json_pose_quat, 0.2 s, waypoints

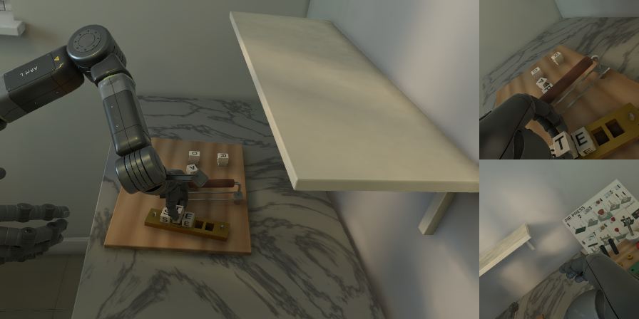R 371 -137 349, 52 78 -34, 83 -56 -2, 96, tips 15 -12 123, 21 106 124, 4 106 125, -13 107 122, -28 104 102. L 531 171 60, 15 3 -99, -16 -99 -5, 24, tips 14 -27 124, 23 -66 125, 6 -66 126, -10 -43 56, -22 -42 51. Base. Camera 578 -512 691, 9 82 -57, 99 -2 13
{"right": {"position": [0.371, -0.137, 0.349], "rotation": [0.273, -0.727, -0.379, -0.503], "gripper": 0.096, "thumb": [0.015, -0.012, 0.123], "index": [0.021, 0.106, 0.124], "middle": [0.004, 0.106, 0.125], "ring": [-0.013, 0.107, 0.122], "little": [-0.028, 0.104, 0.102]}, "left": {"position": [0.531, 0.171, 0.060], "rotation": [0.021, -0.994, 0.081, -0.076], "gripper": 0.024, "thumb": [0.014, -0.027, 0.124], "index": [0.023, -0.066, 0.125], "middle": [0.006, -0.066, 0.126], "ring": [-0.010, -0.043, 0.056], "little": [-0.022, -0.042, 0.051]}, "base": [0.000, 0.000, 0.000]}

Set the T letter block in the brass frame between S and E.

{"right": {"rotation": [0.272, -0.727, -0.380, -0.503]}, "left": {"position": [0.531, 0.173, 0.058], "rotation": [0.021, -0.994, 0.080, -0.076], "gripper": 0.009, "thumb": [0.017, -0.048, 0.118], "index": [0.022, -0.057, 0.123], "middle": [0.006, -0.054, 0.122], "ring": [-0.011, -0.042, 0.056]}}
